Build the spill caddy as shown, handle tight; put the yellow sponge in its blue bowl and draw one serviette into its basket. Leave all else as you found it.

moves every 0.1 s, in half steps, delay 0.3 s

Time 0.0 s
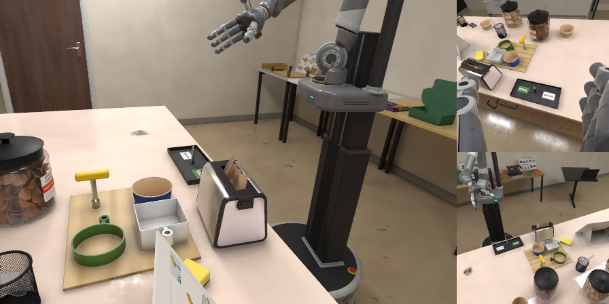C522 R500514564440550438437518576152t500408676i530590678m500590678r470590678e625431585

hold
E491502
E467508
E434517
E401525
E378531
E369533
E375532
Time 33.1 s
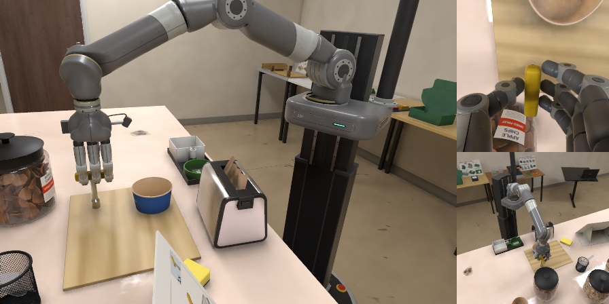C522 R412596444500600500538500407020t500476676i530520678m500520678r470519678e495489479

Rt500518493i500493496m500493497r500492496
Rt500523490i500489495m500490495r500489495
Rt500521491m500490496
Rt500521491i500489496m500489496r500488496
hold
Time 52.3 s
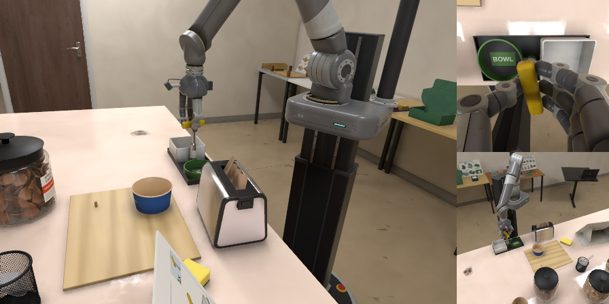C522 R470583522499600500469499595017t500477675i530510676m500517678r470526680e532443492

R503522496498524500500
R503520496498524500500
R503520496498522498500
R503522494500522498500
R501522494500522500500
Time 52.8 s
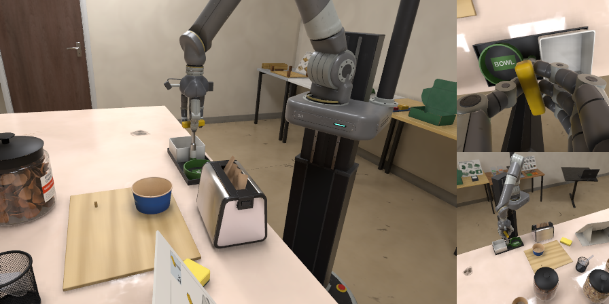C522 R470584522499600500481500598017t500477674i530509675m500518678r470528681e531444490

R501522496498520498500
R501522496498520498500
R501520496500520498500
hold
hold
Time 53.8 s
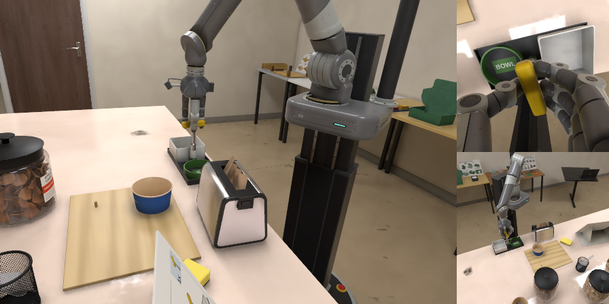C522 R470584522498600499484500599018t500478674i530509675m500519678r470528681e532444490

R501502496500494498500t500496500i500500499m500504500r500507500
Rt500489501i500511500m500511500r500508499
Rt500491501i500515501r500503498
Rt500494501i500520501r500499497
Ri500511502
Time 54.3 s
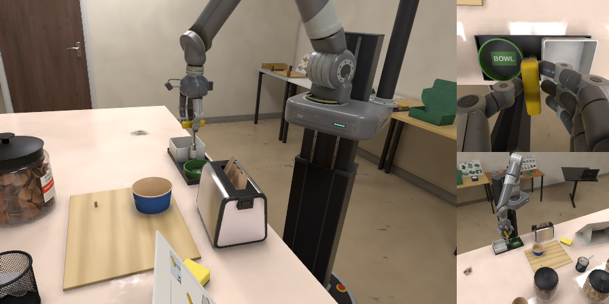C522 R470584522499600499466500594027t500473674i530515676m500523678r470534681e532443493

Rt500497501i500507502m500504500r500502500
Rt500484505i500520504m500516503r500524504
Rt500464506i500552501m500531504r500556499
Rt500451502i500568490m500546501r500571486
Rt500459497i500567476m500542497r500556481
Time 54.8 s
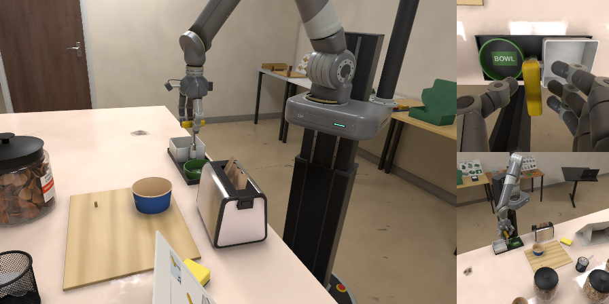C522 R470584522499600499465500594046t500465676i530536679m500534679r470537679e532443492

Rm500527495
Rt500485495i500521485r500516489
Rt500490496r500512491
Rt500495498
R500494500t500506499m500493500
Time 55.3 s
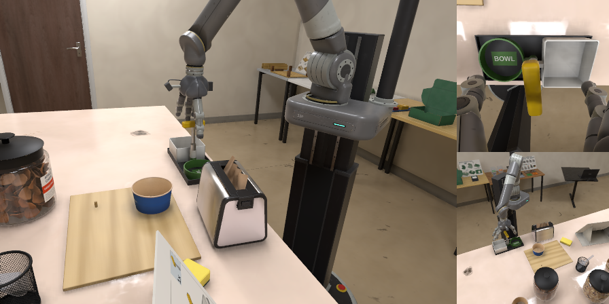C522 R470584522499600499465500594151t500414678i530620661m500588679r470615665e532443492

R500478500t500512500m500488500
R500458492500500502500t500511500m500489500
R496436477500502508500t500509499m500489499
R489428449499506514500t500507499m500489499
R481440415496510520500t500507500m500489500
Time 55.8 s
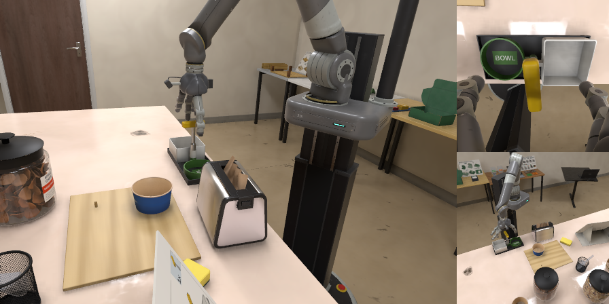C522 R470580522499600499466500594140t500417677i530625657m500580679r470625657e533442493

R473458393494512521500t500507500m500488500
R469476382492512519500t500507499m500487500
R468496380491512517500t500508499m500488500
R469520382491512517500t500508500m500488500
R472544391491512517500t500509500m500488500
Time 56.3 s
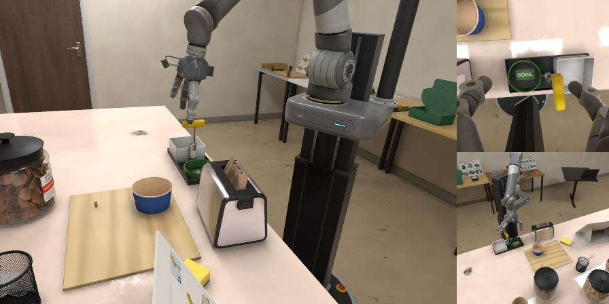C522 R465565502483599497474498596112t500427676i530625657m500563678r470625657e551435493

R476568400491512517500t500509500m500488500
R481582417491512517500t500510500m500488500
R486586436493510515500t500510500m500488500
R489578459494506511500t500510500m500488500
R496564479t500510500m500489500
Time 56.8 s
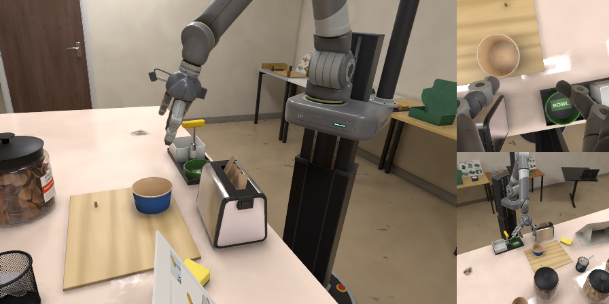C522 R456576471468595493485502599081t500439676i530625657m500544678r470625657e548439481

R499546494t500512500m500495500
R500528500500500502500t500512500m500496500
R500514502t500512500
R502506500t500512500
Rt500504500
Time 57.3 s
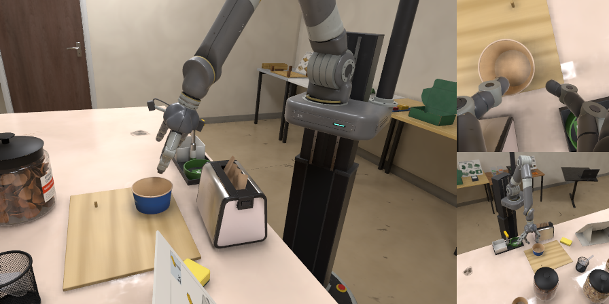C522 R454593463462592492489504599052t500454676i530625657m500530678r470625657e535447476

Rt500504499i500499501m500491498r500498501
Rt500503500i500500499m500499500r500500499
R492508499t500505500m500502501r500501499
R476524496498502500500t500505500i500501499m500504501
R469540494t500503499i500502498m500494499r500499502
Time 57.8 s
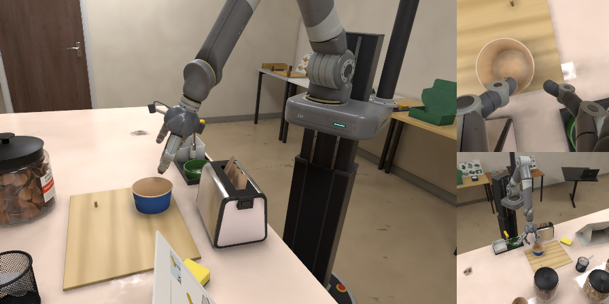C522 R454594463462592492489504599035t500465676i530624657m500524677r470623658e533447478

R472552495t500502500i500504496m500497500r500500501
R485552495t500504500m500495500
R493544497i500504496m500496500
R494530499t500504500m500495500
R498514500t500504500m500496500
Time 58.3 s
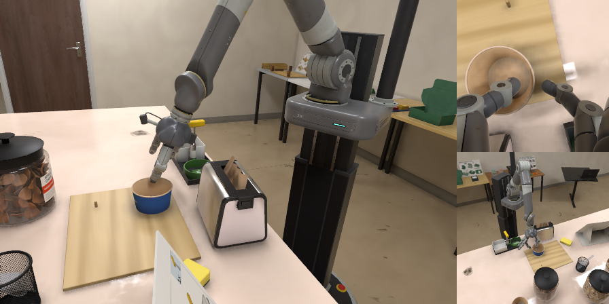C522 R448604462462592492490505599029t500470675i530620661m500523678r470625657e524453478

Rt500504500m500496500
Rt500504500m500496500
R500500500t500504500m500496500
Rt500504500m500496500
Rt500504500m500495500
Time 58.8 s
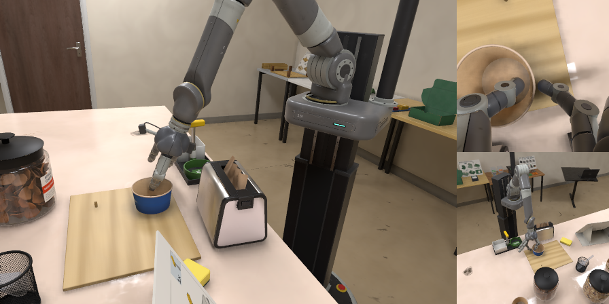C522 R447609462462592491490505599016t500476676i530620661m500516678r470624658e517458481

Rt500504500m500495500
Rt500504500m500495500
Rt500504500m500496500
Rt500504500m500497500
Rt500504500
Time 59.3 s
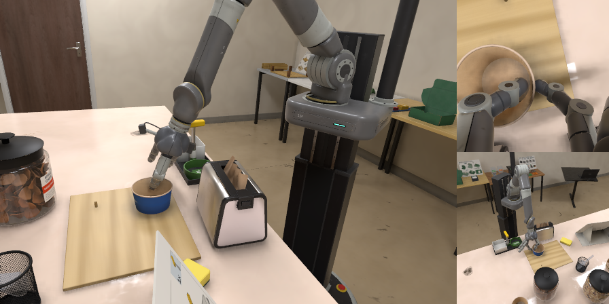C522 R447609462462592491490505599005t500481675i530620661m500510678r470624658e517458481

Rt500502499i500504496m500495498
Rt500505498i500501499m500489495r500497502
Rt500508496i500497503m500483492r500493506
Rt500509496i500494505m500485492r500491507
Rt500510496i500493505m500485493r500493505
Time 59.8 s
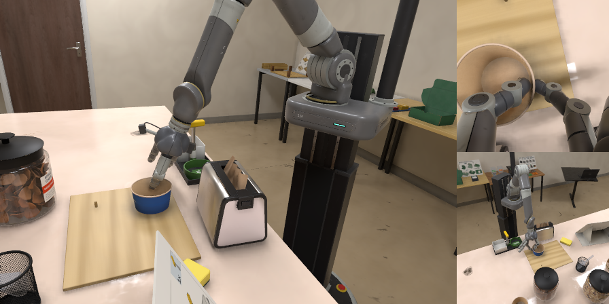C522 R447609462462592491490505599000t500485676i530619662m500508678r470624658e517458481

Ri500493505r500495504
Rr500498501
Ri500495503
R500492500r500499500
R500474500i500496503r500495503
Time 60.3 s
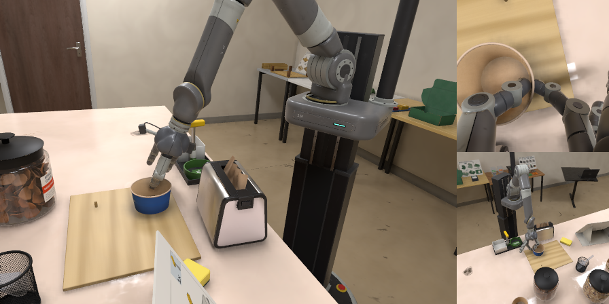C522 R447609462462592491490505599000t500485675i530611668m500506677r470609670e517458481

R505462505500506498500i500495503r500493504
R516456513499518496500i500497502
R523452519499526494500i500501499r500496502e565476449
R533460531500538492500i500501499r500497501e567480447
R548472546500552490500e565488445
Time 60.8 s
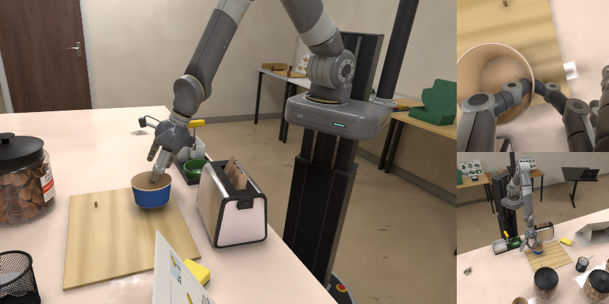C522 R448603463463592492494506600000t500485675i530604673m500506678r470603673e521455478

R557478552500558490500i500497501r500497501e566496439
R559484554502560490500i500496502r500496502e566506433
R561486556503562493500e564516431
R561486556505562495500i500495502r500497501
R559486556507562497500
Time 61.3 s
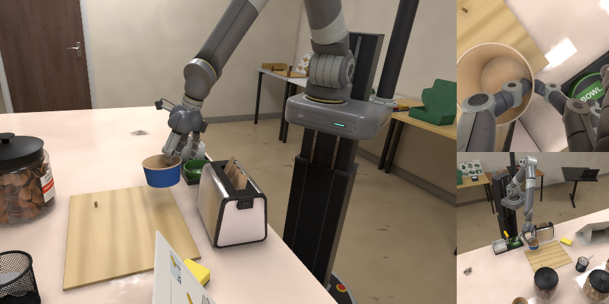C522 R460594473470595505537507593000t500485675i530602673m500506678r470598675e539450465

R559488556508562500500
R561488556510562502500i500497501
R561486556509560504500
R559492556511558506500e549556432
R557502553511554506500
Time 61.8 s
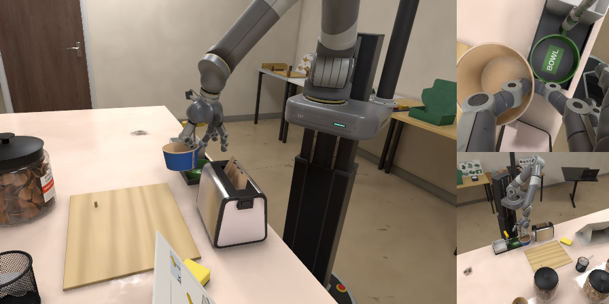C522 R477591489481595523582503557000t500485675i530596675m500506678r470594676e555454449

R543520541509538506500
R526540525507520503500
R512542514504508499500
R503528505502502498500
R502512502
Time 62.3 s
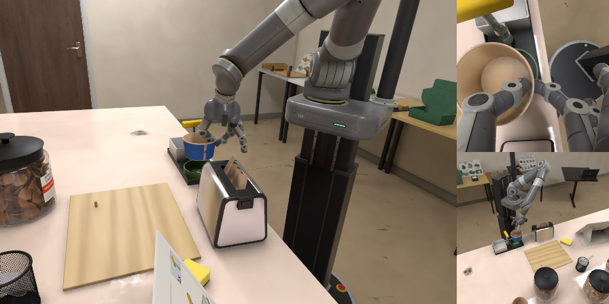C522 R492592501489592537599506516000t500485675i530595676m500506678r470594676e565466434

R502504500
hold
hold
R500502502
R497518506
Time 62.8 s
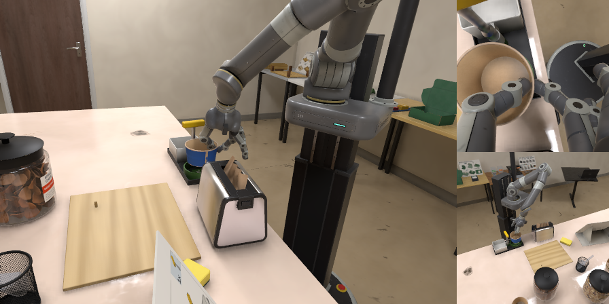C522 R493597503490592538599505514000t500485675i530595676m500506678r470594676e561471431

R494536509
R495544507498502500500
R497542504
R500536502
R502530500
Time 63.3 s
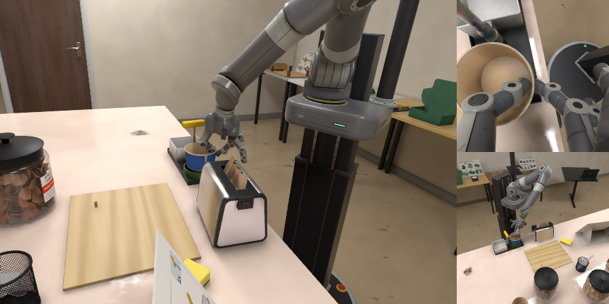C522 R492603504490592538599505514000t500485675i530595676m500506678r470594676e557473431

R500516498
R500504500
hold
hold
hold
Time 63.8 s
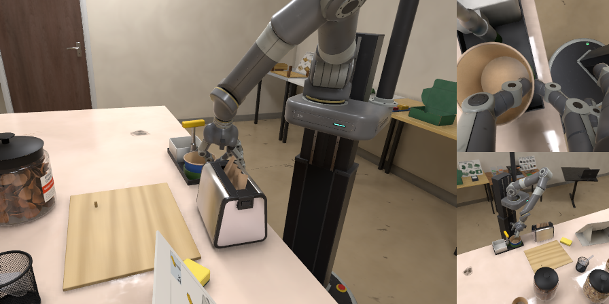C522 R492610504491592538599505513000t500485675i530595676m500506678r470594676e550477431

hold
hold
Rt500505498m500492497
R500498500t500501500m500499500
Rt500499500m500501500
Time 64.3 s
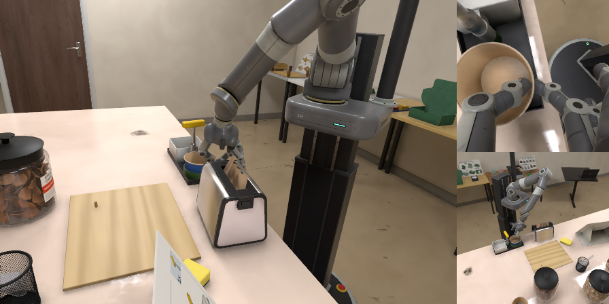C522 R492610504491592538599505513000t500485675i530595676m500506678r470594676e550476432

Rt500497500m500502500
Rt500496499m500503499
Rt500492500i500507497m500510500r500507497
Rt500490500i500516491m500515500r500516491
Rt500493500i500517491r500517491
Rt500497500i500516490r500516490
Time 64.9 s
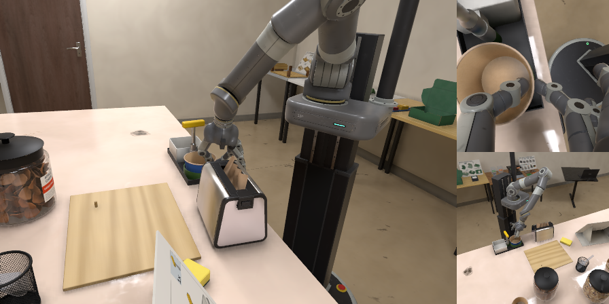C522 R492610504491592538599505513003t500482675i530595676m500509678r470594676e550476432

R500496500i500514490r500514490
R501482496i500511491r500511491
R501464492t500496500m500505500r500508494
R498440479498496502500t500487500i500504497m500513500
R493422464494492501500t500479500i500502498m500521500
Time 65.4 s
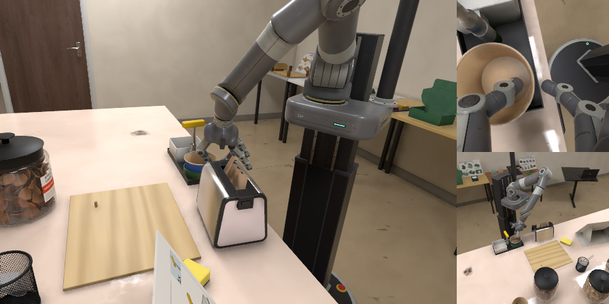C522 R492610504491592538599505513026t500474675i530617664m500523678r470616664e550476432

R484422444486478501500t500479500m500520500
R475434428477466502500
R471448425473458503500
R468454423473452505500
R467456418476448510500
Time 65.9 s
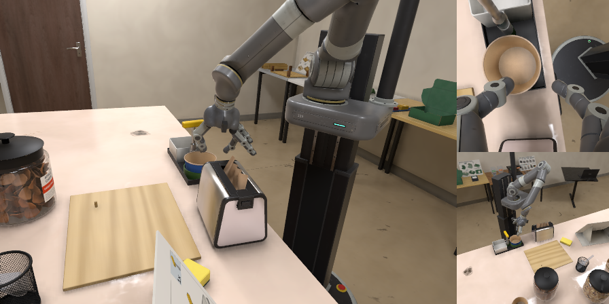C522 R490593495486594531597507521062t500457676i530624657m500542678r470624657e564464436

R466458412482444511500
R465460406486444512500
R462460399490444512500
R463462395495442513500
R466466390499442514500
